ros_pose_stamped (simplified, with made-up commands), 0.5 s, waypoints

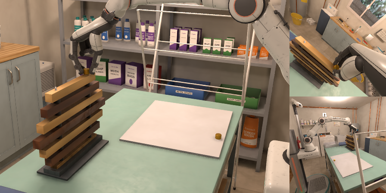R 840 -44 312, 0 2 -100, 99 14 0, 16, tips 21 47 177, 34 84 178, 9 85 178, -14 58 86, -30 58 78. Base. Camera 221 1047 664, 32 -88 -34, -94 -35 2
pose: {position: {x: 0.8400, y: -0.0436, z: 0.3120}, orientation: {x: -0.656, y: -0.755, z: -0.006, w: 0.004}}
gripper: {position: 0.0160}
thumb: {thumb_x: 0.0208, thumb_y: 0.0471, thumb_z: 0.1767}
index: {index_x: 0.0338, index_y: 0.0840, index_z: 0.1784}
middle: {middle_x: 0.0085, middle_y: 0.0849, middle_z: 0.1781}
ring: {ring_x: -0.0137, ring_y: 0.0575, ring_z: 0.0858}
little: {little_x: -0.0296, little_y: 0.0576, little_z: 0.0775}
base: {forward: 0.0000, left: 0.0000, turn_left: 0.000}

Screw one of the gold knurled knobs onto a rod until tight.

pose: {position: {x: 0.8400, y: -0.0425, z: 0.3129}, orientation: {x: -0.831, y: -0.556, z: -0.003, w: 0.000}}
gripper: {position: 0.0012}
thumb: {thumb_x: 0.0228, thumb_y: 0.0567, thumb_z: 0.1744}
index: {index_x: 0.0328, index_y: 0.0790, index_z: 0.1770}
middle: {middle_x: 0.0087, middle_y: 0.0811, middle_z: 0.1769}
ring: {ring_x: -0.0147, ring_y: 0.0590, ring_z: 0.0803}
little: {little_x: -0.0303, little_y: 0.0591, little_z: 0.0719}
